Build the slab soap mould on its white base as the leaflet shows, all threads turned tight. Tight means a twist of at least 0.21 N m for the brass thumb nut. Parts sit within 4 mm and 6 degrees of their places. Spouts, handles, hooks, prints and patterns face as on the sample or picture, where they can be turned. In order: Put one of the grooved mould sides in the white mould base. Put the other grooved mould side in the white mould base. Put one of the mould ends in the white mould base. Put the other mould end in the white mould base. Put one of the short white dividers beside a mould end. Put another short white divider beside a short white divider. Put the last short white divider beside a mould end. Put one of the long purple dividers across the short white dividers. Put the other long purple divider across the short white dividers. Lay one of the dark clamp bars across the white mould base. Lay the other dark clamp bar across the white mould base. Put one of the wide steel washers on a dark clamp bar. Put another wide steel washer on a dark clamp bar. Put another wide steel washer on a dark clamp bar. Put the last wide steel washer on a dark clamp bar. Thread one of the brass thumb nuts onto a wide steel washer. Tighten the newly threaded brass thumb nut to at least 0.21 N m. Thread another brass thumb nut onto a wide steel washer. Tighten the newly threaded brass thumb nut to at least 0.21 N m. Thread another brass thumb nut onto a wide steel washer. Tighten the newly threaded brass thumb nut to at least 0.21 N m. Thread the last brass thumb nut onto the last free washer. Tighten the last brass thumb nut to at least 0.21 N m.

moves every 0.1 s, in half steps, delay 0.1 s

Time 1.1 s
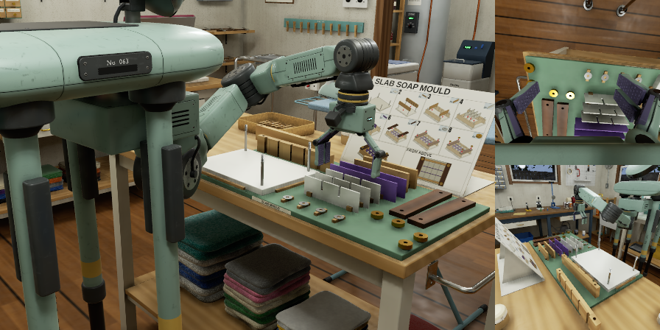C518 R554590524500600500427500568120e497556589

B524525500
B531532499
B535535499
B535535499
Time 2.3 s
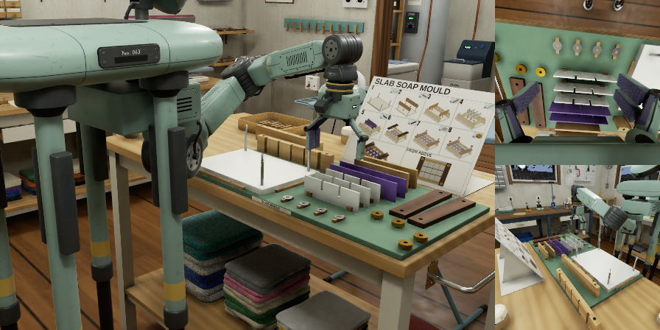C518 R552590555500600500427500568120e496556621

hold
hold
R499500506500498500500
R498500515500494500500
R495500539500482500500
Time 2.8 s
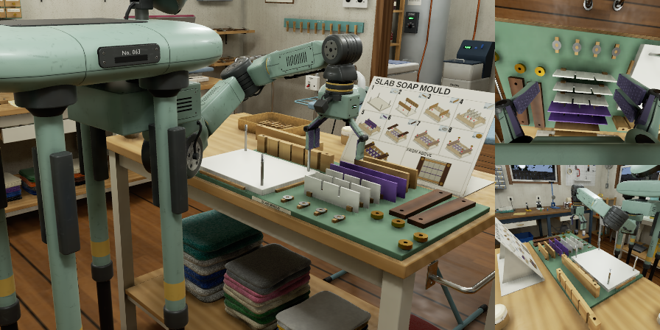C518 R552590556500600500426500567120e496556621

R489500566500470500460
R483500595500458500460
R480500615500450500460e410500531
R480500627500446500460e396476520
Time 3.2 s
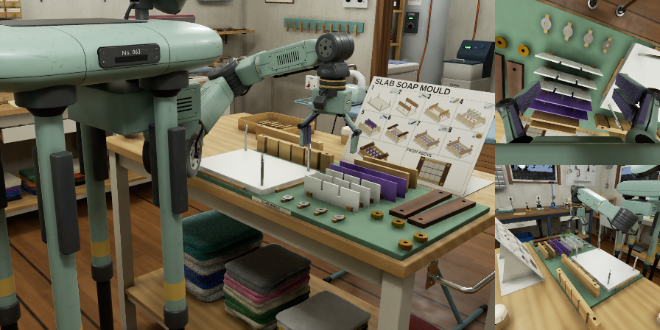C518 R549590571500600500413500549113e486557625

R478500630500444500460e398474512
R478498630502442501460
R479500628502444501460
R480500627503444499460
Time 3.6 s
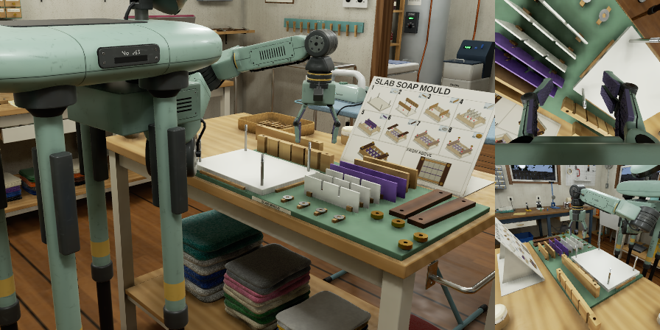C518 R545590597500600499401500511078e466554629

R479500628503444499462
R478502630500442500500
R479508628500444500500
R479524628503444499500
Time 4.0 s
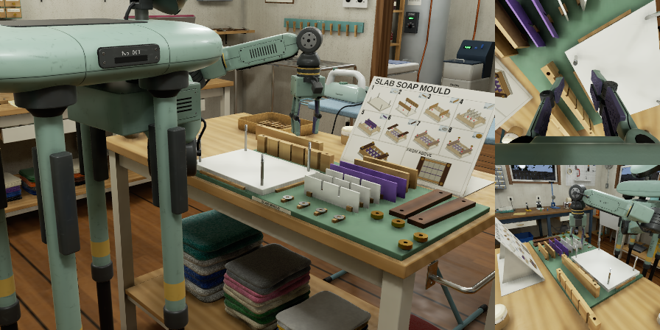C518 R541590623500600499404500471041e456555630

R481540625503446499500
R483552607502452501500
R488554584502462501500
R492540554503476499500
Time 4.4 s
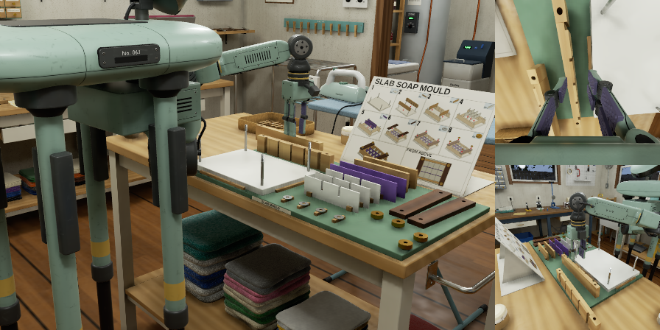C518 R537599646500600499421499439035e451558631

R498522527503490499500
hold
hold
hold
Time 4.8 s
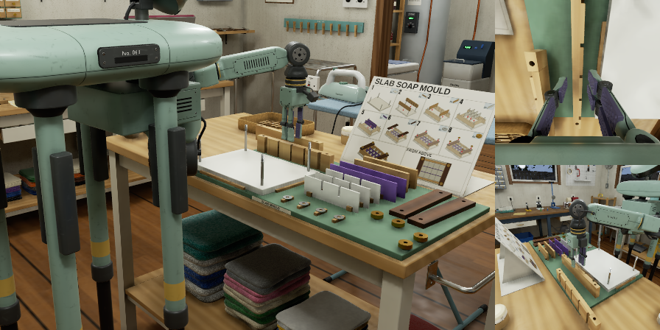C518 R536603652500600500425500433035e450561632

hold
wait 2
R501504498
R501510498
R501522498
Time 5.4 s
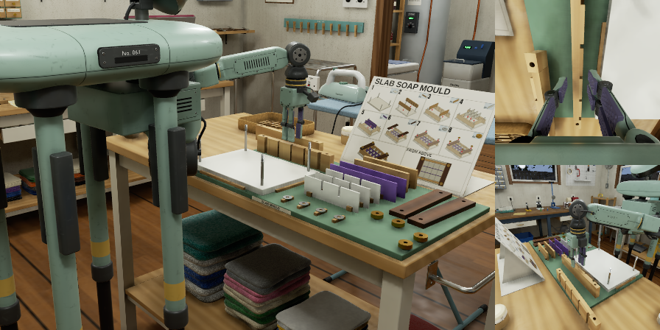C518 R537603652500600500425500434035e450561632

R501534498
R501542498
R501540498
R500528500
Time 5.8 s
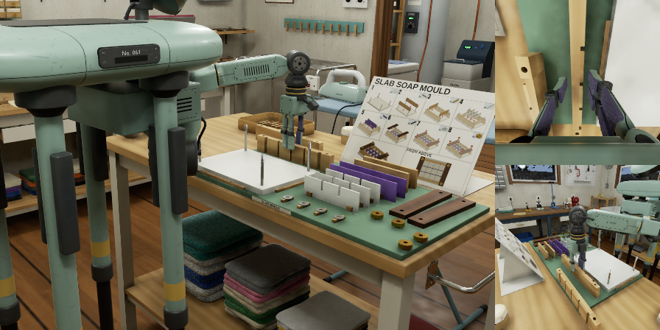C518 R537610651500600500425500434035e450564632

R500516500498500499474
hold
R500500500
hold
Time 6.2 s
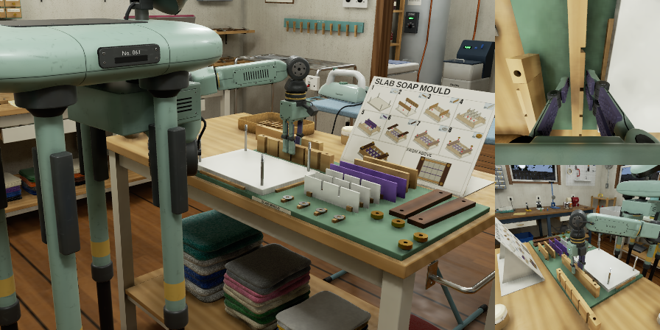C518 R537613651500600499425500434029e449566633

hold
hold
hold
R500492500
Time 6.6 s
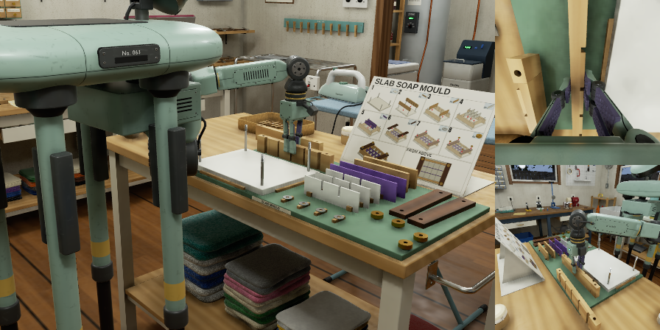C518 R537613651500600499425500434019e449566633

R500480500
R500454500
R500430500
R498410496
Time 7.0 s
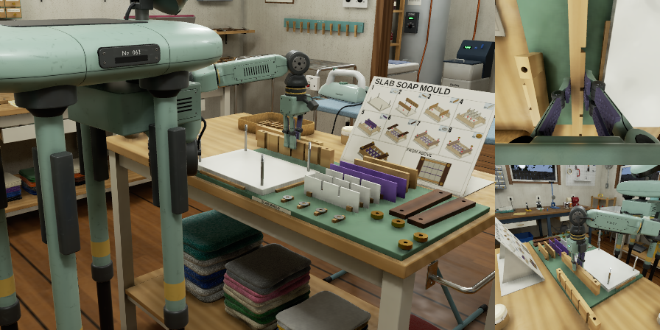C518 R537607651500600499425500434019e449564633

R493406493
R474406477
R454416460502498501500
R439442446
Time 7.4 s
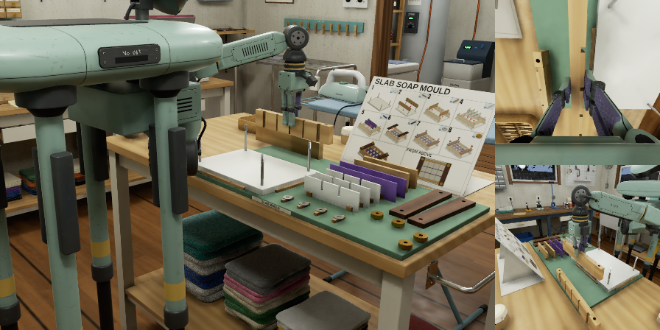C518 R533589648500600500425500434019e450555630

R439474443
R454502457
R471514475
R489512491
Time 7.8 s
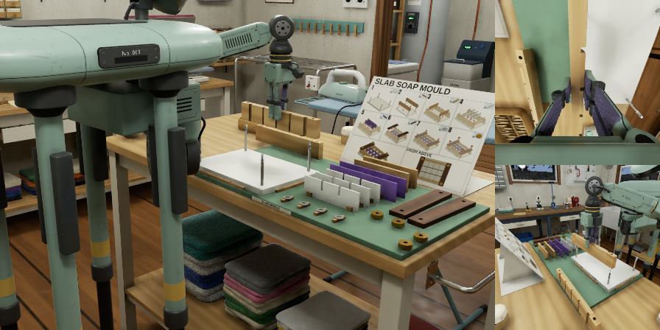C518 R523584639500600501426501433019e438551626

R497506498
hold
hold
hold
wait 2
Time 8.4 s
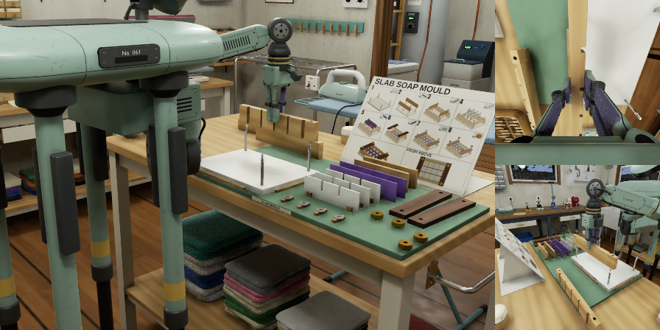C518 R522585638500600500426500433019e437552626

R500500500498502499500
R500504500497502501500
R500506500
R500508500
R498508499
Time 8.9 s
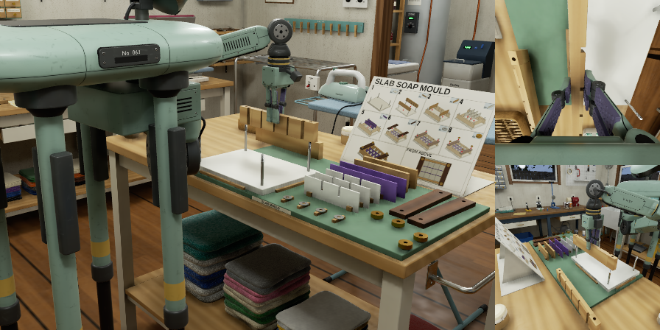C518 R522586638499600499425499434019e437553627

R498510499
R500514500
R500516500
R500514500
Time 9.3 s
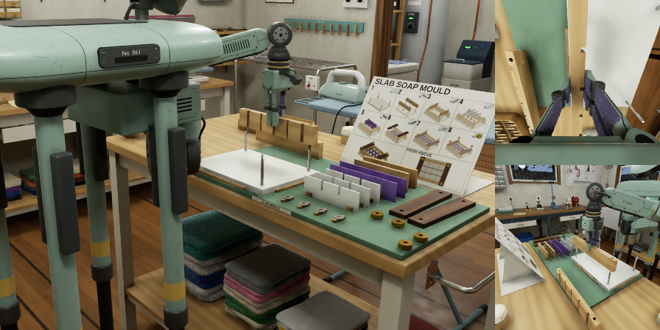C518 R522589638499600499425499434019e436554627

R500510500
R500508500
R500508500
R500506500
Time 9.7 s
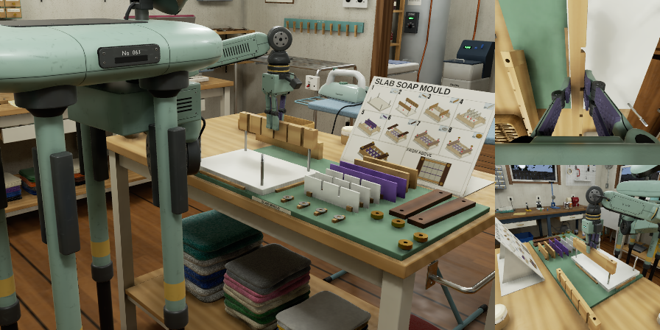C518 R522591638500600499425499434019e436555627

R500506500
hold
hold
hold
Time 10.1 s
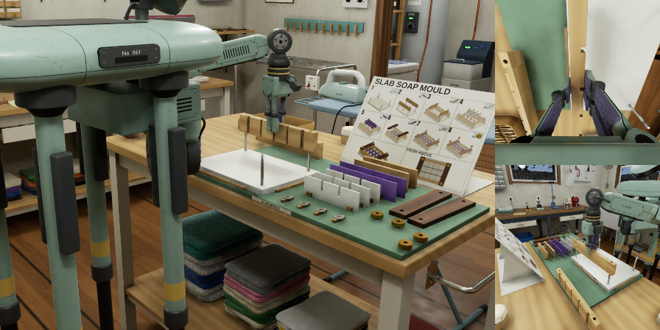C518 R522593638499600499425499434019e436556628

R500506500
R500516500
R500534500
R500548500
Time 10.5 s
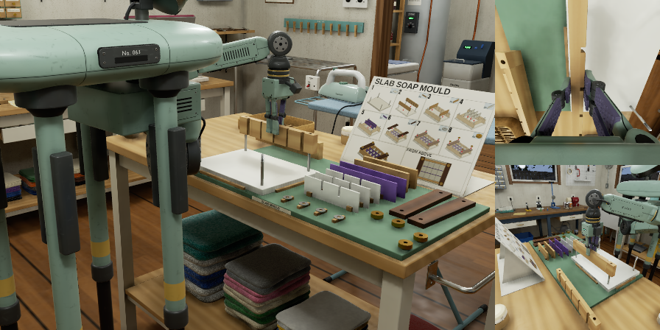C518 R522595638499600499425499434019e436557628

R498558499
R498558499
R500540500
R500524500
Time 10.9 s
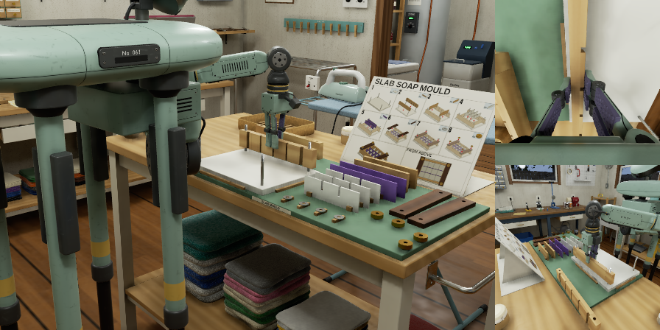C518 R522607638499600499425499434019e434562629

R500510500
R500506500500500500514
R500502500
hold
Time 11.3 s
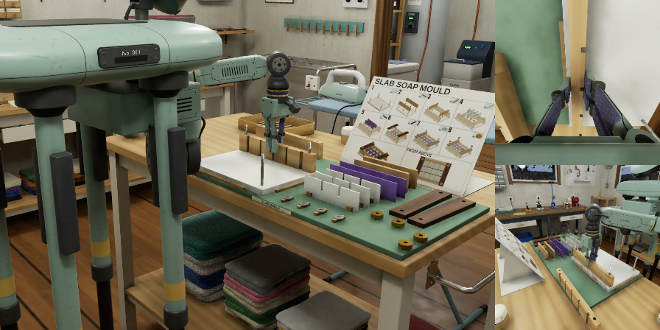C518 R522609638500600499425499434022e433564630

hold
hold
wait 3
R500492500
R500480500
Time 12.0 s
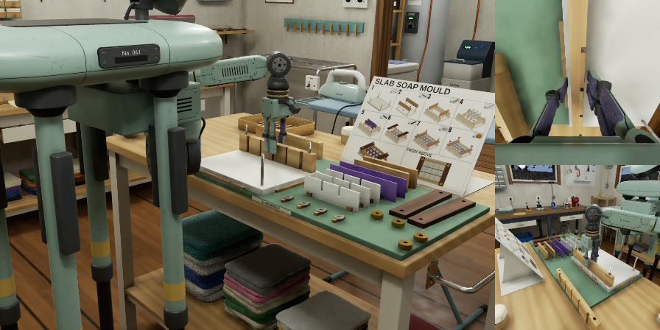C518 R522609638499600499425499434033e433564630

R503458507
R506442518
R511448547
R519466575500502500503
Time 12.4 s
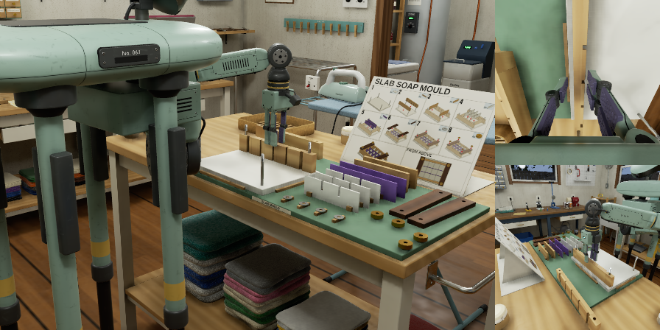C518 R522601639500600499425499434033e435560629

R528486607500504500500
R533496622503504499500
R534502632503504499500
R535504633
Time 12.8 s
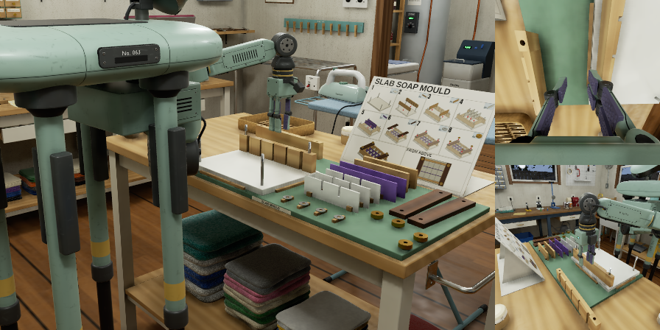C518 R527597659500600498424499435036e445560631

R530518618503502499500
R525530596506502499500
R515532566
R508524536504502500500
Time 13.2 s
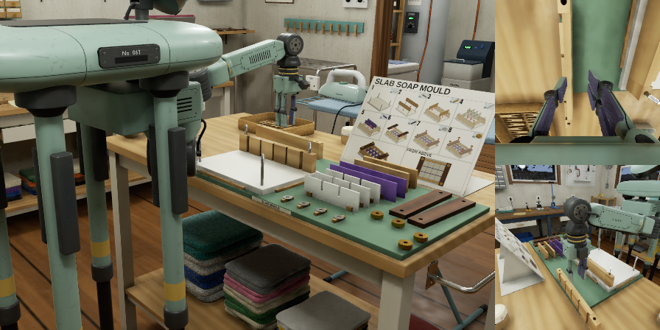C518 R534600682500600498423499436036e463562632

R503512514
hold
R500502500
hold
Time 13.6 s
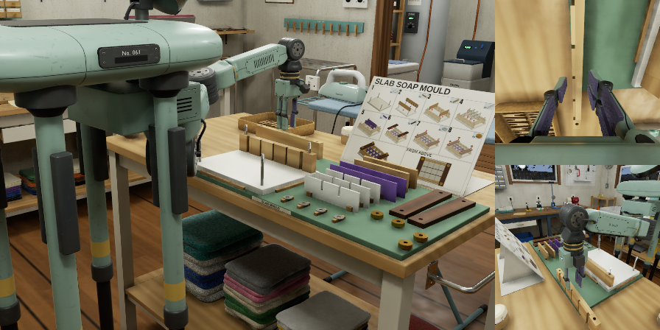C518 R535603687500600500422500437036e466564632

hold
hold
R502502501
R502508501
R500522500
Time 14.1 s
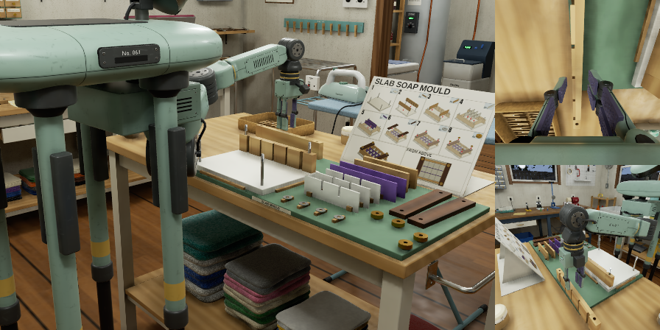C518 R535603687500600500422500437036e466564632

R500534500
R500540500
R501538498
R500528500
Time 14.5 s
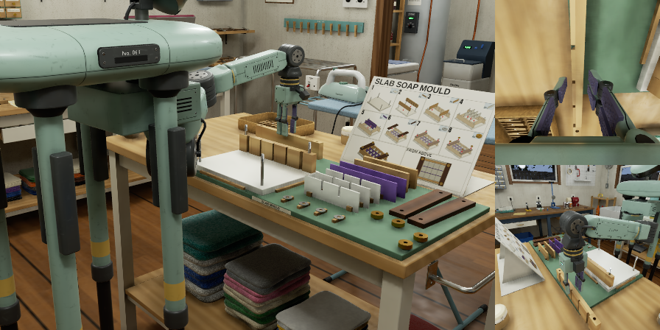C518 R535609687500600500422500437036e465567633

R500518500500500500473
hold
R500500500
hold
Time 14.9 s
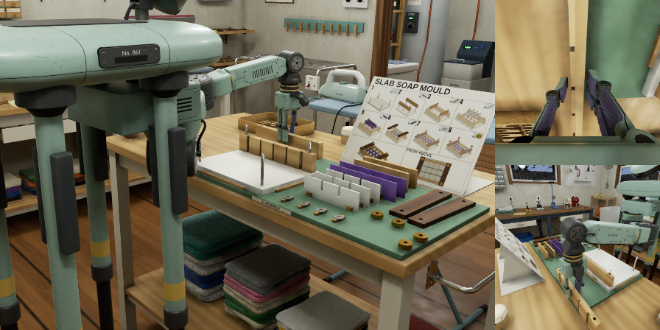C518 R535613687500600500422500437029e464569634

hold
hold
hold
hold
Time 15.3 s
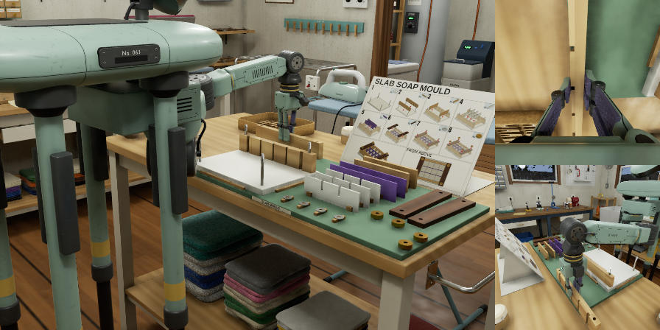C518 R535613687500600500422500437020e464569634

R499498497
hold
hold
hold
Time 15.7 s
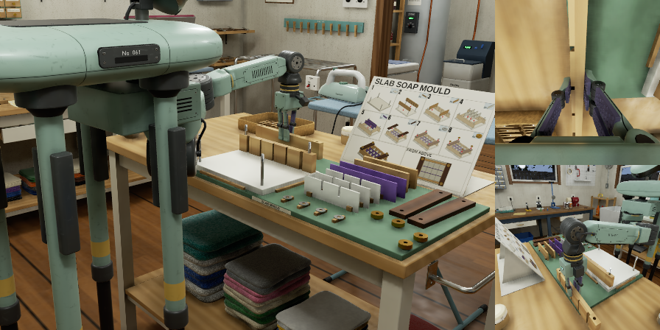C518 R535613686500600500422500437019e463569634

R500492500
R498480496
R491458485
R481436467
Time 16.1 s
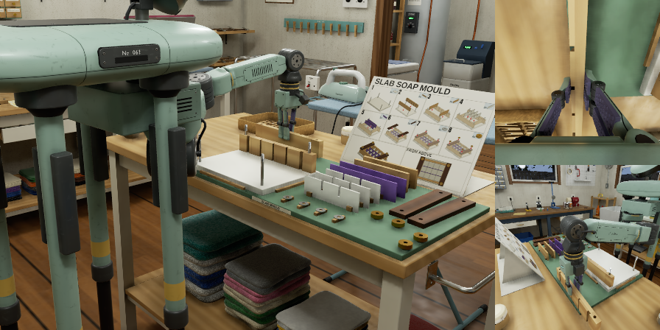C518 R535611686500600500422500437019e463568634

R466416441
R450406417498498499500
R438404398
R432412390497498501500
